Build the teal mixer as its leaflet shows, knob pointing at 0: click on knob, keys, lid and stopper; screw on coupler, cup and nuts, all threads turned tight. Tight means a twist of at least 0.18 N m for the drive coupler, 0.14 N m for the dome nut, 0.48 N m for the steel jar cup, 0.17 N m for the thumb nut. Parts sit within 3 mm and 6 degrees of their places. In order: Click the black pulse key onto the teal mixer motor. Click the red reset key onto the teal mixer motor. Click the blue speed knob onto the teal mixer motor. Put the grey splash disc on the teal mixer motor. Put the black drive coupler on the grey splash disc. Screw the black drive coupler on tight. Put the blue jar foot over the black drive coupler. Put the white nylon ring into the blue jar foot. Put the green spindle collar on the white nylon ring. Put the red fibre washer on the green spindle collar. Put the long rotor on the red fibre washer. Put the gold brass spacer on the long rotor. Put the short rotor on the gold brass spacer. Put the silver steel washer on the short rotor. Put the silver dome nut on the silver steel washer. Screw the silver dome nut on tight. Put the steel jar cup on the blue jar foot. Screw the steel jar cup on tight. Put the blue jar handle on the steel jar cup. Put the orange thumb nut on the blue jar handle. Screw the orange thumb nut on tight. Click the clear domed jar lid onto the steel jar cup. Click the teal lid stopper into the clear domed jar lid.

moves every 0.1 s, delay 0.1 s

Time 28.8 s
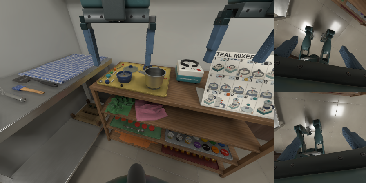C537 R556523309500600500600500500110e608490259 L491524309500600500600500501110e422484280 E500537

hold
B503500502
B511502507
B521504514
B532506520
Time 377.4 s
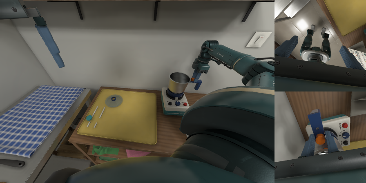C542 R597603392499600499514499401028e601546317 L446526291500600500582500558110e405483228 E465542

R499500502501444499500
R499500502501452499491
R500500500500492500500
R501500498499535501500
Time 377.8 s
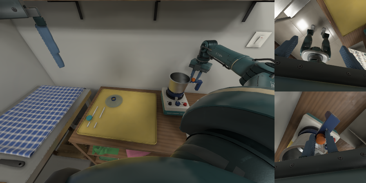C542 R597603393501600499568499426024e601547318 L446526291500600500582500558110e405483229 E465542

R501500498500555500500
R501500498500559500500
R498500498500559501492
R496501498500559501500
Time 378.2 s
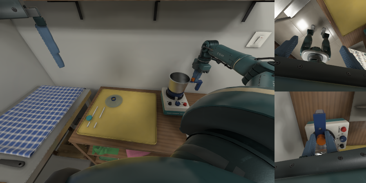C542 R598603391500600499495499400024e601546317 L446526291500600500582500558110e405483229 E465542

R494501499500559501504
R493502499500555502508
R494504500500534501500
R496503501500512501500
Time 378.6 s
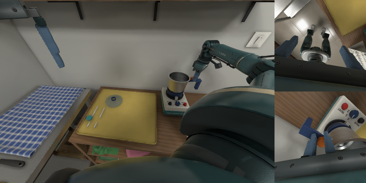C542 R597602390499600499423499436019e603543316 L446526291500600501582500558110e405483229 E465542

hold
hold
R500500500500500500500
R500499500
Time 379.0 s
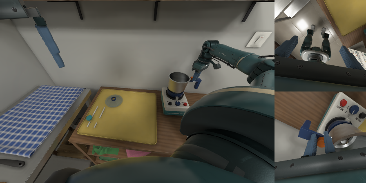C542 R597602390499600499420499440019e603543316 L446526291500600500582500558110e405483229 E465542

hold
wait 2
R500500501500500500511
hold
hold
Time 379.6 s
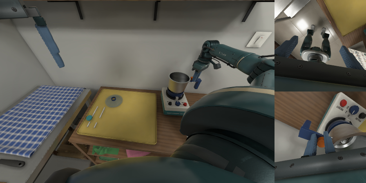C542 R597602390500600499420499440019e603543316 L446526291500600500582500558110e405483229 E465542

hold
hold
hold
R499500502500488500500
R498501504501475499500
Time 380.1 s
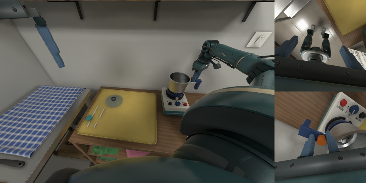C542 R597602390500600499421499438030e603543316 L446526291500600500582500558110e405483228 E465542

R498501505501465500500
R498500505500459500500
R497500504500456500500
R498500502500455499500
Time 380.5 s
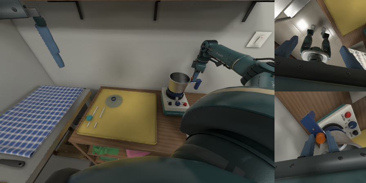C542 R596602393500600500466500406030e601546317 L446526291500600500582500558110e405483228 E465542

R499500501500458499500
R499500501500464500487
R499501500500479500500
R500501500500493500500
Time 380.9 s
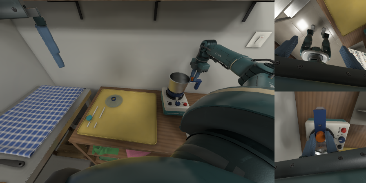C542 R595602393500600500523500403024e600548318 L446526291500600500582500558110e405483228 E465542

hold
hold
R500501500500500500490
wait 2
R500501500500507500500
R500501499500515500500
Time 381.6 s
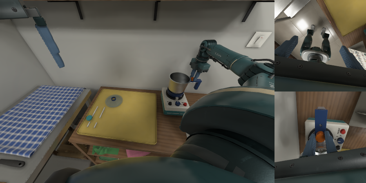C542 R595602393500600500525500403023e600548318 L446526291500600500582500558110e405483229 E465542

R500501500500519500500
R500501501500520500500
R499500501501519501500
R499500501501517501500
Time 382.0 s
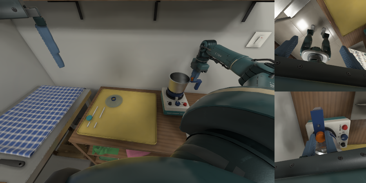C542 R596602393501600499502499400024e601547318 L446526291500600500582500558110e405483229 E465542

R500500502500511500500
hold
hold
hold
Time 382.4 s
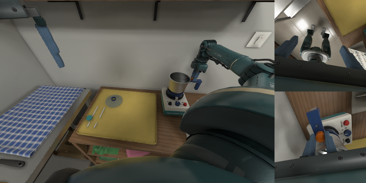C542 R596602393500600499487499401023e600547318 L446526291500600500582500558110e405483229 E465542

R500500501501501500500
R500500501500500500510
R500499501500500500505
hold
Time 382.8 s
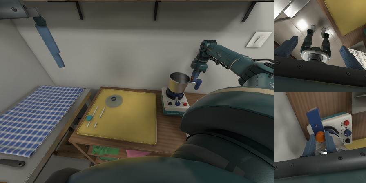C542 R595602393500600499488499401027e600547318 L446526291500600500582500558110e405483229 E465542

R500500500500500500500
R500499499
R500493500
R500485500500500500521
R500478500
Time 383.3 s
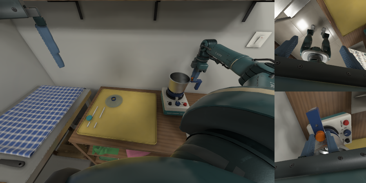C542 R595600393500600499487499401028e600547318 L446526291500600500582500558110e405483228 E465542

R501475499
R500477499
R500482500
R500491500
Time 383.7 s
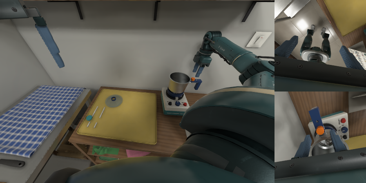C542 R596591392500600499488499401049e600546318 L446526291500600500582500558110e405483229 E465542

R500498500
hold
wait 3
B503504500
B508510500
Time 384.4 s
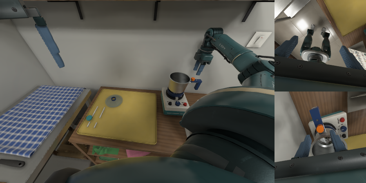C542 R595588393500600499488499401049e600546319 L446526291500600500582500558110e405483228 E465542

B513516500
B518522500
B522527499
B524531499
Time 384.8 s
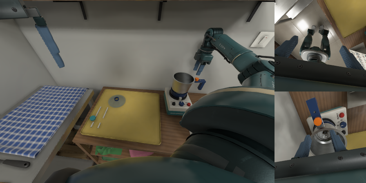C542 R595589393500600499488499401049e597546319 L446526291500600500582500558110e403483229 E465542

B526533500
B527533500
B526532499
B524530499
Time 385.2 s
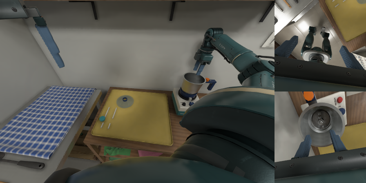C542 R595588393500600499488499401049e600546319 L446526291500600500582500558110e405483229 E465542

B521526500
B517521500
B512516500
B507510500
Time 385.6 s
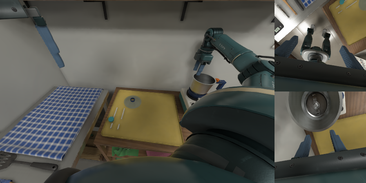C542 R596588392500600499488499401049e599546319 L446526291500600500582500558110e405483228 E465542

hold
R501500500
hold
hold
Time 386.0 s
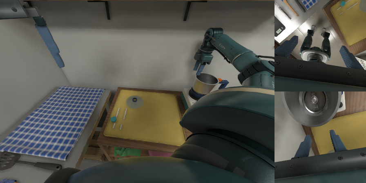C542 R595588393500600499488499401049e600546319 L446526291500600500582500558110e405483229 E465542

hold
hold
hold
R491504500500496500500
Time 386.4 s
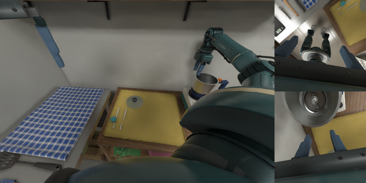C542 R595588393500600499488499401049e600546319 L446526291500600500582500558110e405483229 E465542

R479508500500491500500
R466512501500485500500
R456515501500480500500
R449518501500477500500
